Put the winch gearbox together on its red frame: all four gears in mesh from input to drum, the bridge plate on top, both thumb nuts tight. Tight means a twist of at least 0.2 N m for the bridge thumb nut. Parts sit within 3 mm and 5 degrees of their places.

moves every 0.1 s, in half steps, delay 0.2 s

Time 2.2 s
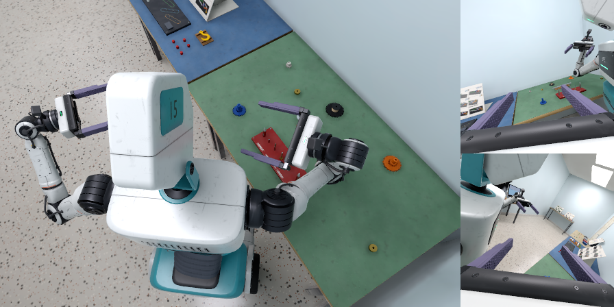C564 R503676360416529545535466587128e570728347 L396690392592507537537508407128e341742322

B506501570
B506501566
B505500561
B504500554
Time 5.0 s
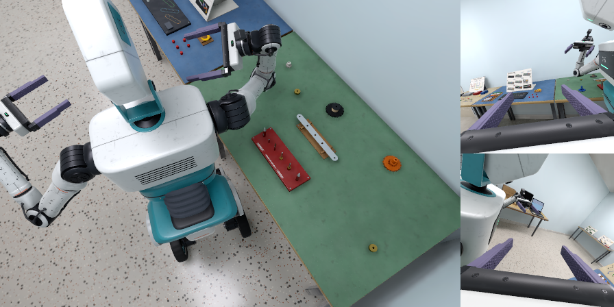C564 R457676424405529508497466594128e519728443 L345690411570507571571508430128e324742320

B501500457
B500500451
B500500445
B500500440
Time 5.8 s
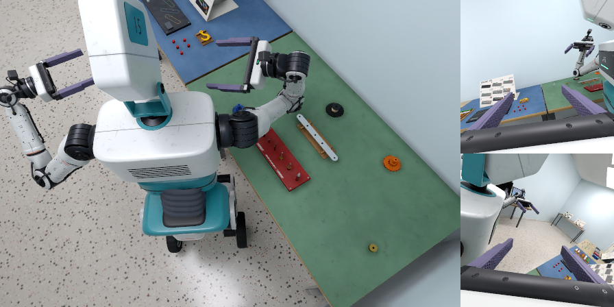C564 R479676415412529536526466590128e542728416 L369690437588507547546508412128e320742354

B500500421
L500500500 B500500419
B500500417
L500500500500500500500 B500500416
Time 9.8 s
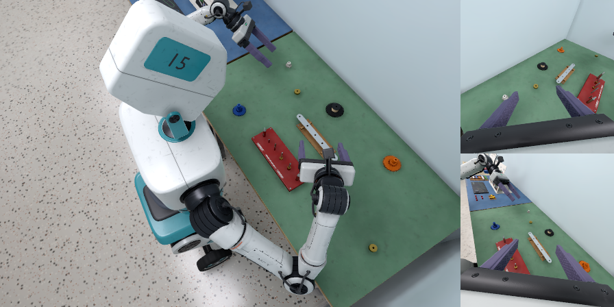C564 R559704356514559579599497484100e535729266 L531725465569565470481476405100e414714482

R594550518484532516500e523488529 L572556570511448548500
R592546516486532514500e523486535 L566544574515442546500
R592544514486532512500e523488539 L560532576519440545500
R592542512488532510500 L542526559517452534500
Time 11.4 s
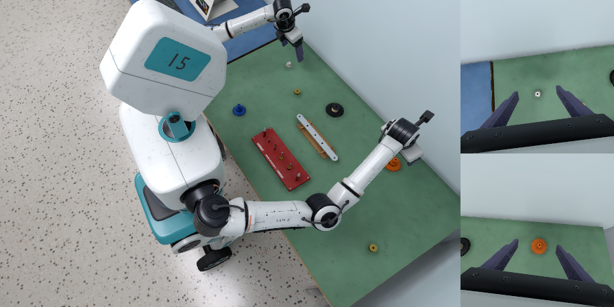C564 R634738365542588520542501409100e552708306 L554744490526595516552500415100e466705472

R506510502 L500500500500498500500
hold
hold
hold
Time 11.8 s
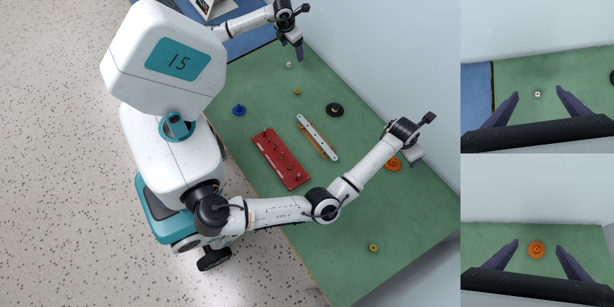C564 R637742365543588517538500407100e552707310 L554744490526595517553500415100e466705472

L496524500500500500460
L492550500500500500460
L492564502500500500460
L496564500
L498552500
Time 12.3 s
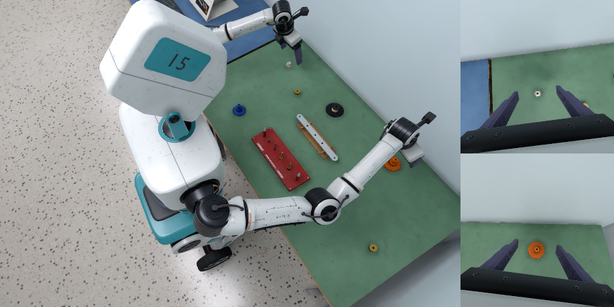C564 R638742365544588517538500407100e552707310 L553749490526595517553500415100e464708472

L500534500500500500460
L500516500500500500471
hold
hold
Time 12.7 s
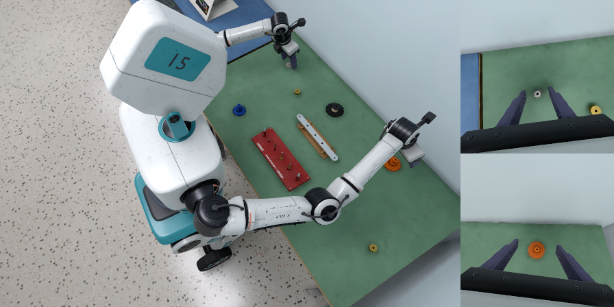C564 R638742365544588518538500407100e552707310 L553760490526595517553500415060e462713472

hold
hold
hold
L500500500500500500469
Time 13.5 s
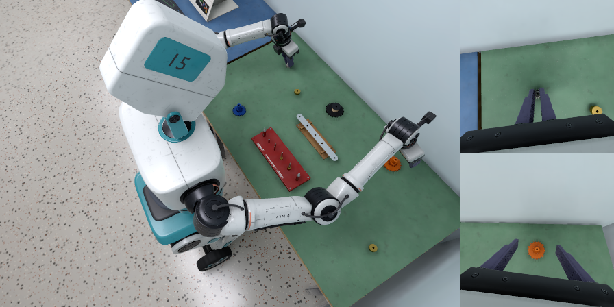C564 R637742365544588518538500407100e552707310 L553761490526595517553500415014e462713472

hold
L498478500
L496456494500502500500
L491446466498514500500
L484450434498528500500
L476464411500538500500
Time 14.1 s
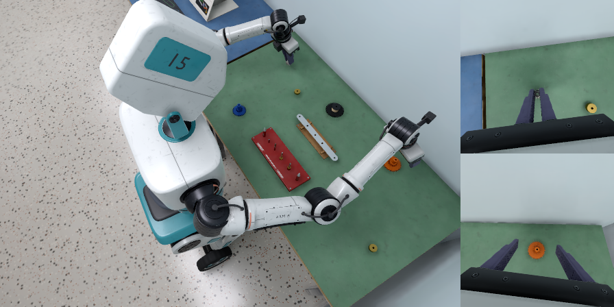C564 R637742365544588518538500407100e552707310 L552755488527595516551500414014e462711473

L473478401500544502500
L471486397498546502500
L471486397498546502500
L471486397498546502500
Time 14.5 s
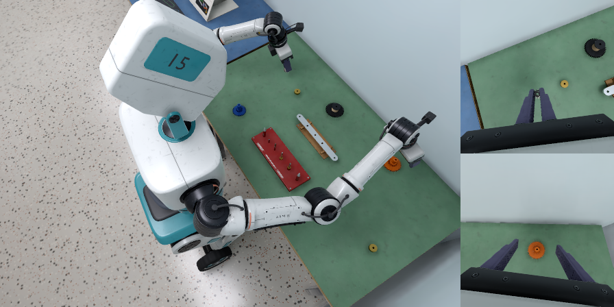C564 R637742365544588518538500407100e552707310 L547748469530595508524501403014e458711475

L471488395498546502500
L471488395498546500500
L469486395498546500500e514510488
L469484395498544502500e520496491
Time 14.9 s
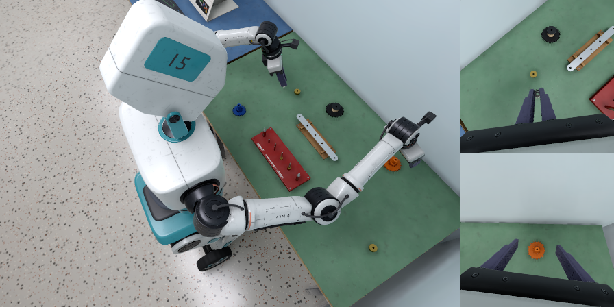C564 R638742365544588518538500407100e552707310 L541745447531595497490500400014e457712475

L471486397500544502500e524482493
L471486397500546500500e528484489
L469484397498546500500e532492483
L469484397498544502500e534478485
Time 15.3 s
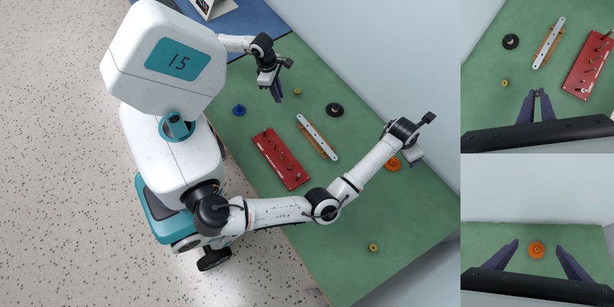C564 R638742365544588517538500407100e552707310 L534741424528595488458501409014e461711473

L469486399498544502500e539476479
L469488401498546500500
L470492407498544500500
L478506433500530500500
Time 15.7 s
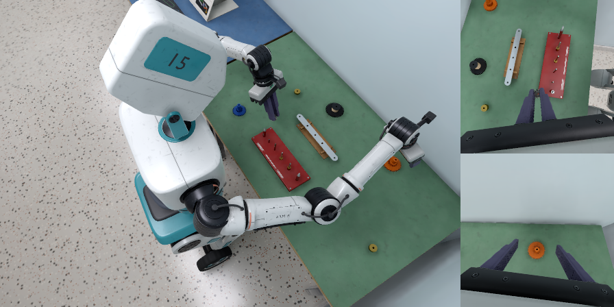C564 R637741365544588517538500407100e552707310 L528738402522595479430500428014e469707469

L487518462500514500500
L494516484498506500500
hold
hold
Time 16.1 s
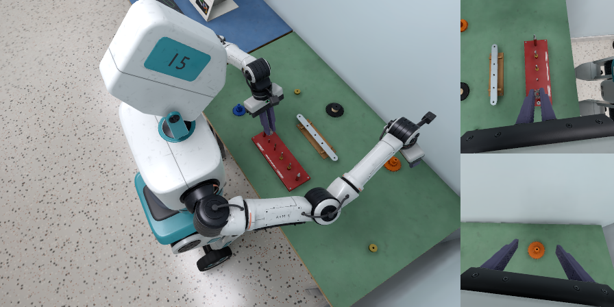C564 R637742365544588517538500407100e552707310 L523740389518595475418500443014e475708464

hold
hold
L502516500
L504532500
L504540500
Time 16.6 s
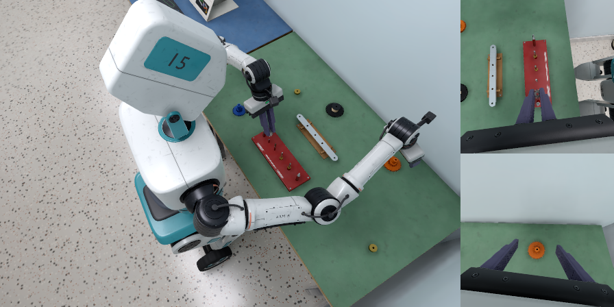C564 R637742365544588518538500407100e552707310 L523741389518595474417500444014e475709464

L502542500
L500536500
L500524500
L502518500
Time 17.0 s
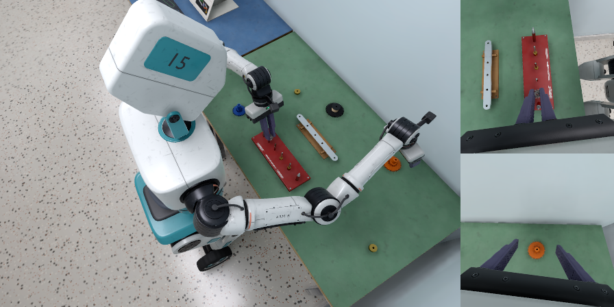C564 R637742365544588518538500407100e552707310 L524749389517595474417500444014e473713464

L500518500
L500520502
L500522500
L500520500
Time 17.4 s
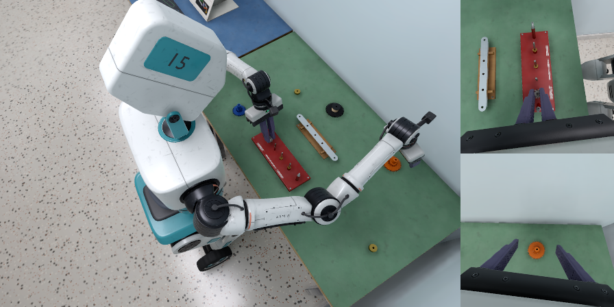C564 R637741365544588518538500407100e552707310 L524754389518595474417500444014e472715464

L500516500
L500508500
hold
hold
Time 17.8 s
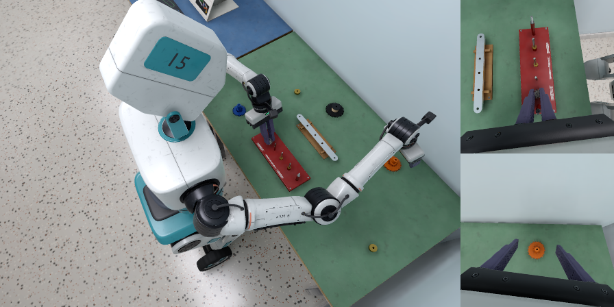C564 R637742365544588518538500407100e552707310 L524757389518595474417500444014e470717464

L500502500500500500512
hold
hold
hold
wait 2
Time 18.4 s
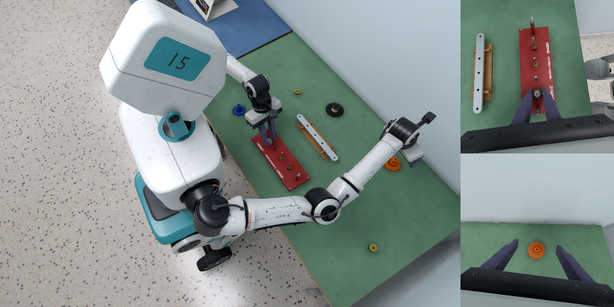C564 R637742365544588518538500407100e552707310 L524758389518595474417500444026e470717464

L502476500
L500450500
L496424506
L490412516500498502540
L471434543502488502540
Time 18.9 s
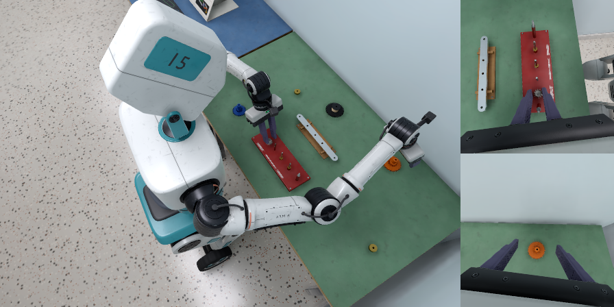C564 R638742365544588518538500407100e552707310 L524753389518595474417500444026e472715464

L452466571504478504540
L442488587504474504540e422472562
L438496590504474504540e406470564
L438498590502474504534
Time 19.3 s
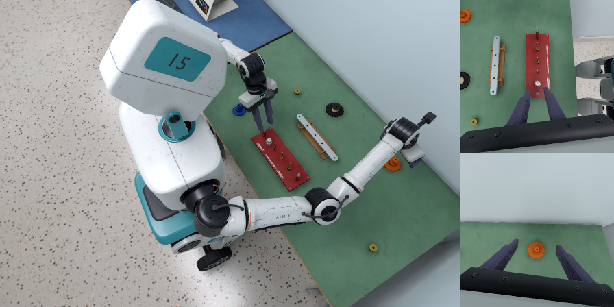C564 R638742365544588518538500407100e552707310 L518739398519595477423500437047e468707470

L438498588502474504500
L438504586504474506500
L442508581504474506500
L458516561504482504500
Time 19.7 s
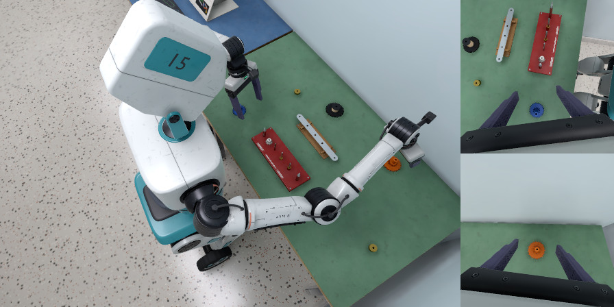C564 R637741365544588518538500407100e552707310 L505738418521596483437500423100e446703482

L473520539502492502500
L487516520
L496506506
hold
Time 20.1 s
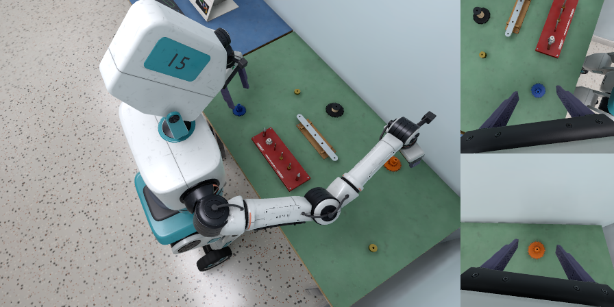C564 R637741365544588518538500407100e552707310 L495741431521597487448500415100e427701485

hold
hold
L502524498500502500460
L502550494500502500460
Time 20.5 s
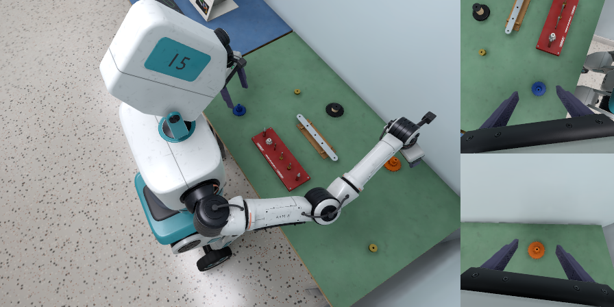C564 R638742365544588518538500407100e552707310 L495741432521597487448500415100e426701485

L500562494500502500460
L500562496500502500460
L502550500500500500467
L500534500
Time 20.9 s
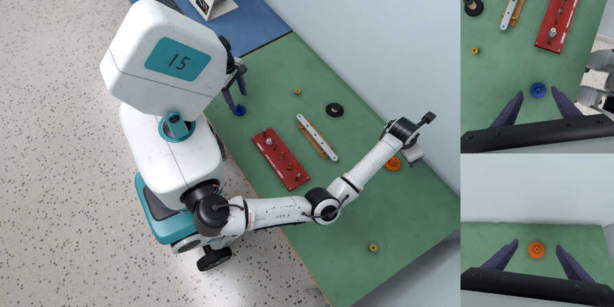C564 R637742365544588518538500407100e552707310 L495750431520597487446500416064e425704485

L500516500
L500506500
hold
hold
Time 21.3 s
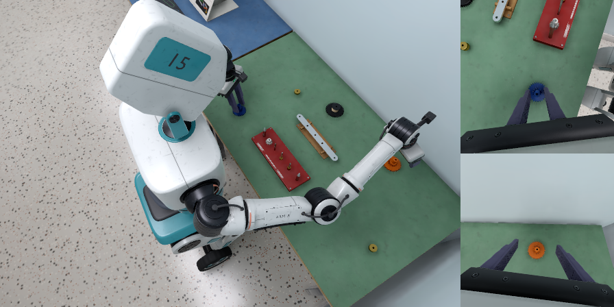C564 R637741365544588518538500407100e552707310 L495758431520597487446500416031e423707484

hold
hold
L500500500500500500469
hold
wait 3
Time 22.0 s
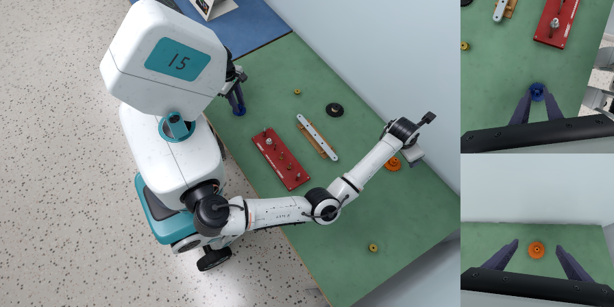C564 R637742365544588518538500407100e552707310 L495758431520597487446500416031e423707484

hold
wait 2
L500478500
L500452498
L506428490
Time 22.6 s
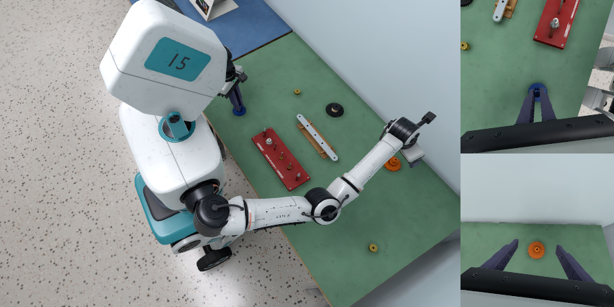C564 R637742365544588518538500407100e552707310 L495758431520597487446500416014e423707484

L515416478e558476502
L531428457500498500500
L546450435500494500500
L554472421500492500500
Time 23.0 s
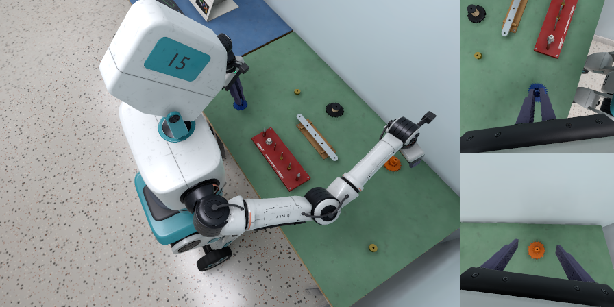C564 R637741365544588517538500407100e552707310 L497742427521597487447500415014e430703485

L556484415500492500500e615472461
L556490415500492500500e603466457
L558492415500494498500e597476447
L558492413498494498500
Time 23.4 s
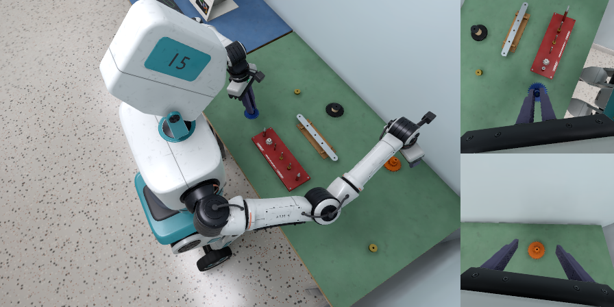C564 R638742365544588517538500407100e552707310 L509736410520597489452500412014e456700479

L558492415498492498500
L556494417498492498500
L552498423498494498500
L537510443500496498500
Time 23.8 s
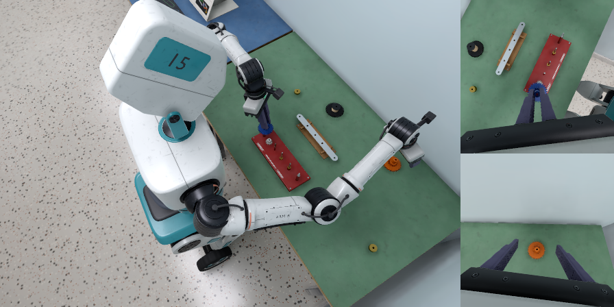C564 R637741365544588517538500407100e552707310 L521735392521597490457500410014e477695465

L523520469
L510516488498498498500
hold
L500502500
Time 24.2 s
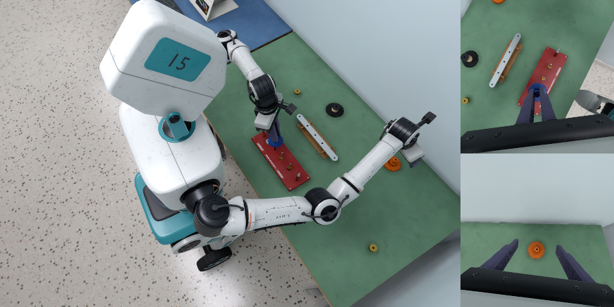C564 R638742365544588517538500407100e552707310 L528737381522597491459500409014e487694454

hold
hold
hold
R500524496500502500460 L500510500
R500548494500502500460e492532496 L500520498
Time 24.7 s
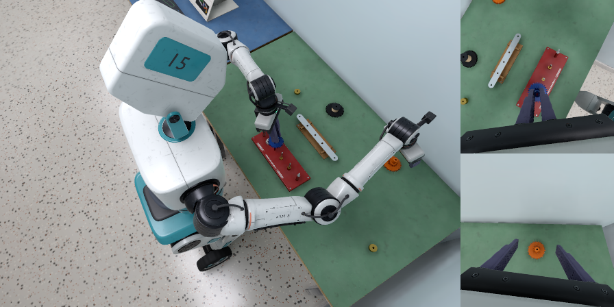C564 R637742365544588518538500407100e552707310 L529738381522597490460500409014e486695454

R500564494500500500460 L502522498
R500564498502500500500 L502518500
R500552498500500500460 L500516502
R500534500500500500460 L498516500
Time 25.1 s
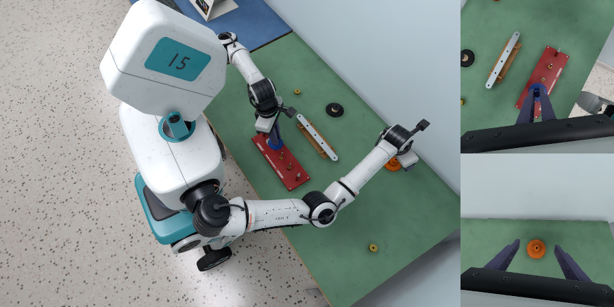C564 R638752364544588517537500407082e551712309 L529741381522597490459500409014e486697454

R500516502 L500524500
L500530500
L500534500
L500534500
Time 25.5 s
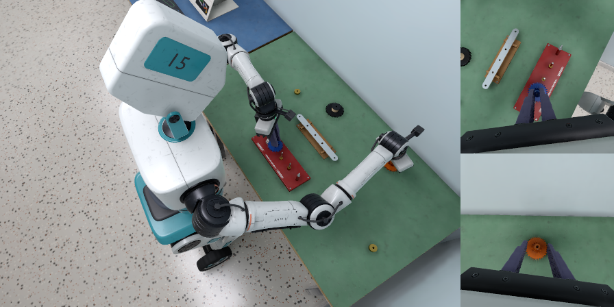C564 R638758364544588518537500407042e550716308 L529746381522597490460500409014e486699454

L500528500
L500520500
L500516500
L500514500
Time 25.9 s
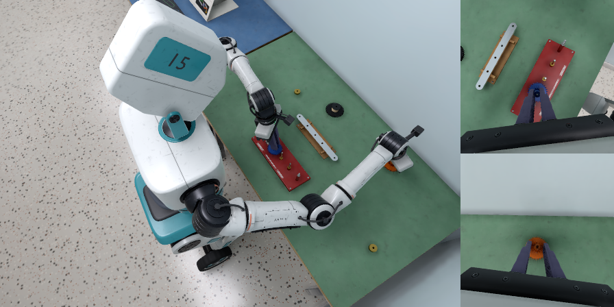C564 R638758364544588518537500407031e550716308 L529753381522597490459500409014e485703455

L500508500
hold
L500502500
hold
R500500500500500500469 L500502500500500500512
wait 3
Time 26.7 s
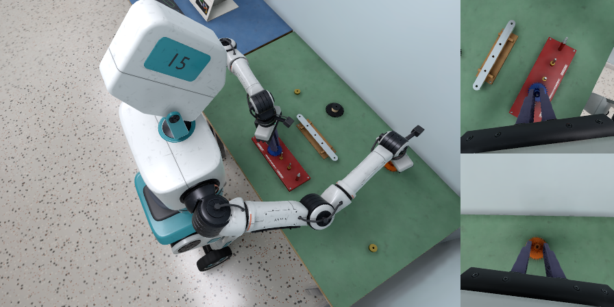C564 R638758364544588518537500407031e550716308 L529755381522597490459500409014e484704455

hold
hold
hold
hold
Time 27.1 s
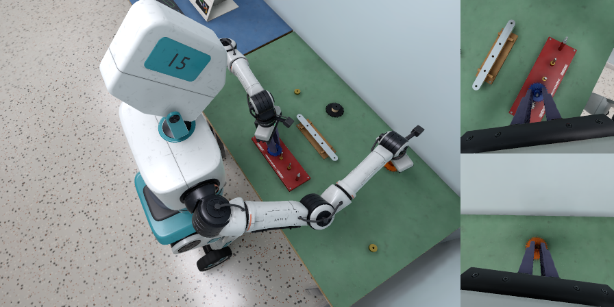C564 R638758364544588518537500407014e550716308 L529755381522597490459500409026e484704455

R498478500 L500476500
R492456500500498500500 L502450502500500500540
R464446503500490500500 L514430508500498498540
R434450506500482500500 L529424521500494498540
R412464508500476500500 L555448539500488496540
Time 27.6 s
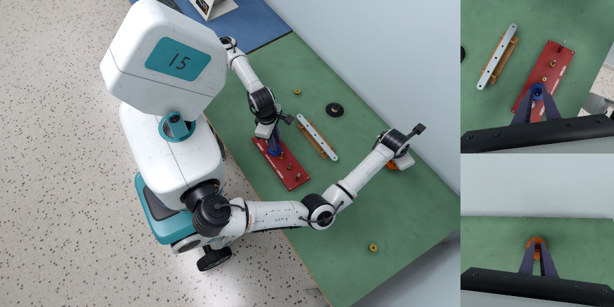C564 R637754364544588518537500407014e550714308 L529750381522597490459500409026e485702455

R400478507500472502500e487534456 L579482556498482494540
R394488509500470504500 L590500564498478492535
R394488509500472504500 L590502566500478490500
R394486509500472502500 L588500564500478490500
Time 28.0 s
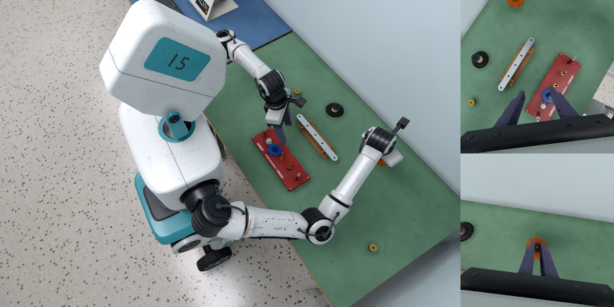C564 R619745366541588525552500415014e548720298 L540739389526596491467500405066e485696456

R394486509500470502500 L590502566498478490500
R394486509498470502500 L590502566498478490500
R394486509498470502500e495498470 L590502566500478490500
R392486509500470502500e501482462 L590502564500480488500
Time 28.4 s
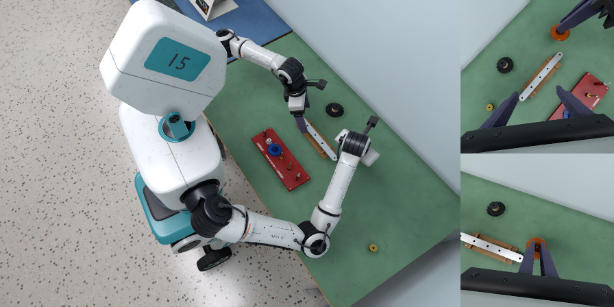C564 R596742368535588533569500428014e545725289 L560739403532595495484501401101e485695456

R392486507500470502500e503478466 L590502564500478488500
R392486509500470504500e505478474 L588504564500476488500
R392486509500470504500e505476480 L584508562500476488500
R392486509500470502500e504482490 L563518548500484492500
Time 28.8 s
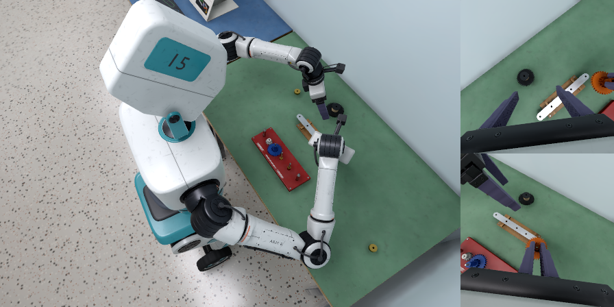C564 R573739370527588539583499445014e545723282 L579740418539592500500500400101e488694452

R392486509500470502500e508476494 L539522529
R394488507500470502500e510478502 L520516513
R402492507500472502500
R430506506500480502500 L502500500
